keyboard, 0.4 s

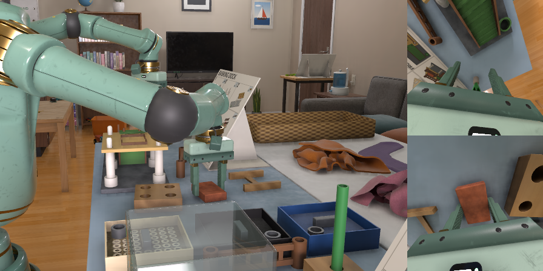R 13 343 968, 0 100 0, -92 0 -39, 55. L -174 209 1350, 0 100 -1, -84 0 54, 66. Base. Camera 360, 0 21 98, 100 0 0

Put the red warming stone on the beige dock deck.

R> a1 x10 L> d22 f14 w69 e26
